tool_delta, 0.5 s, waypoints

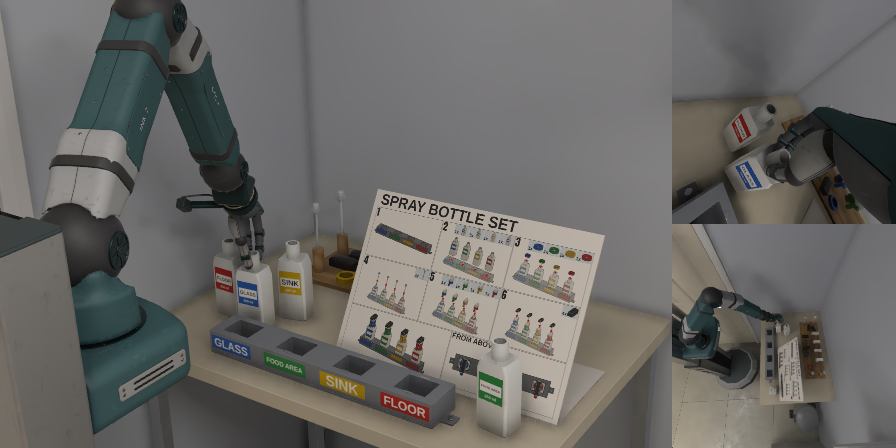R -184 747 1702, 7 100 -2, 19 0 98, 19, tips 15 27 125, 24 60 126, 6 62 126. Base. Camera 889, -1 38 93, 100 4 0

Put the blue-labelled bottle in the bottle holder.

R499499482500500500483t502524492i498489496m500489495 B500500500
